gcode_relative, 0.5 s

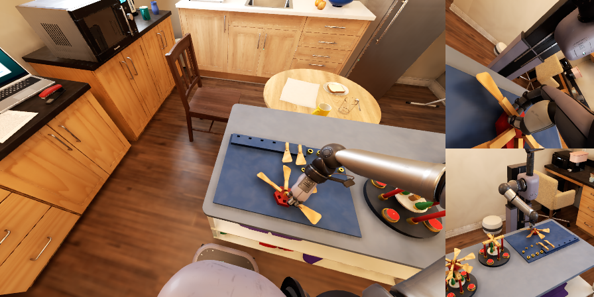R 359 -184 50, 5 5 -100, -84 54 -1, 7, tips 12 28 104, 20 48 105, 5 47 105, -9 36 47. Base. Camera 123 15 605, 58 13 -81, 23 -97 0

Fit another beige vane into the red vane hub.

G91 G1 X-0.2 Y-0.3 Z0.5 A0.0 B0.0 C0.5 S13.6
M100 (thumb) -0.5 -13.0 4.0
M100 (index) 0.8 7.5 2.0
M100 (middle) 0.4 7.9 2.6
